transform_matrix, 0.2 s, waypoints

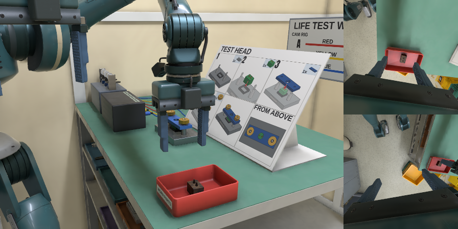R 415 42 1108, 0 0 -100, 0 100 0, 110. L 472 278 960, 1 0 -100, 45 89 0, 69. Base. Camera 826 -136 1178, -65 70 -29, 73 68 -1
right matrix: -1.000 0.001 0.000 0.415 0.001 1.000 0.001 0.042 0.000 0.001 -1.000 1.108; gripper: 0.110
left matrix: -0.894 0.448 0.006 0.472 0.448 0.894 -0.003 0.278 -0.007 0.000 -1.000 0.960; gripper: 0.069
base: 0.000 0.000 0.000

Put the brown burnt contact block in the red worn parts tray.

right matrix: -1.000 0.001 0.001 0.415 0.001 1.000 0.001 0.042 -0.001 0.001 -1.000 1.109
left matrix: -0.894 0.448 0.000 0.437 0.448 0.894 0.003 0.274 0.002 0.003 -1.000 1.005; gripper: 0.109
